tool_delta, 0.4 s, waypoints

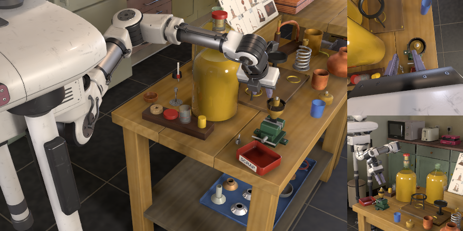R 263 621 1041, 31 84 46, 86 -4 -50, 36. Base. Camera 802, -1 56 83, 100 1 0

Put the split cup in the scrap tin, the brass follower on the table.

R524533507466517550500 B500500500
